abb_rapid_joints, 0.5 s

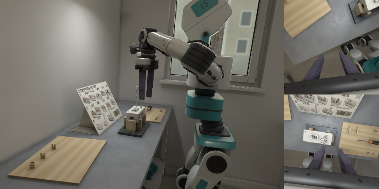R joints 118 34 -95 95 -65 98 64, 441 -145 337, 0 1 -100, -4 -100 -1, 45. L joints 133 74 -106 124 -66 104 33, 324 317 308, 0 -1 -100, -31 -95 1, 55. Torso joints 374. Base. Camera 167 1175 486, 19 -96 -20, -98 -21 6
T_ROB_R: MoveAbsJ [118.3,34.2,-95.3,95.4,-65.3,98.2,64.3], vmax, fine, tool0;
T_ROB_R: g_MoveTo 45.3;
T_ROB_L: MoveAbsJ [132.8,74.0,-106.0,124.1,-65.6,103.9,33.3], vmax, fine, tool0;
T_ROB_L: g_MoveTo 54.7;
Set_torso [373.7];
Set_base [0.0,0.0,0.0];

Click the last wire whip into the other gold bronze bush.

T_ROB_R: MoveAbsJ [121.8,52.4,-95.5,108.3,-64.7,102.5,60.1], vmax, fine, tool0;
T_ROB_L: MoveAbsJ [132.7,74.1,-106.1,124.1,-65.8,103.9,33.2], vmax, fine, tool0;
